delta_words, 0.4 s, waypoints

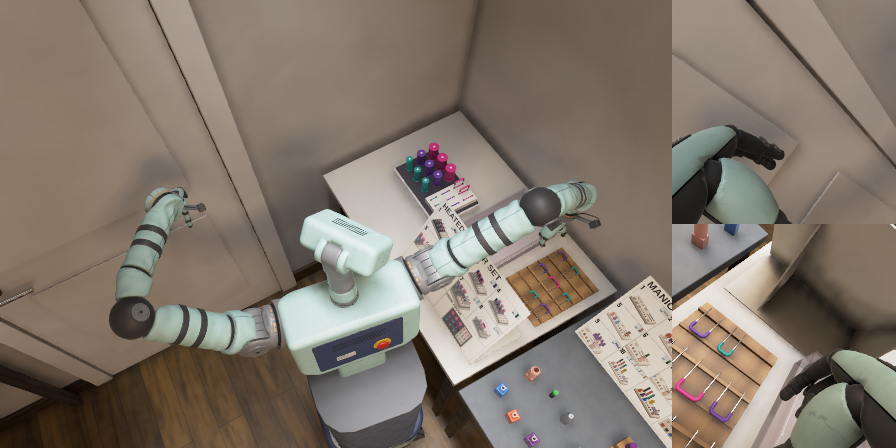R 541 1435 727, 35 94 7, -88 35 -33, 34, tips 13 7 105, 13 71 105, 5 37 62. L -521 1204 746, 0 100 0, 32 0 -95, 81, tips 13 10 103, 18 -89 104, 3 -90 105. Base. Camera 1617, -7 87 49, 100 8 0

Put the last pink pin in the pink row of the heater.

R right 20 down 31 near 33 tipaway 1 cw 26 tipleft 5 open 1t500500500i500500500m500500500 L right 1 B500500500
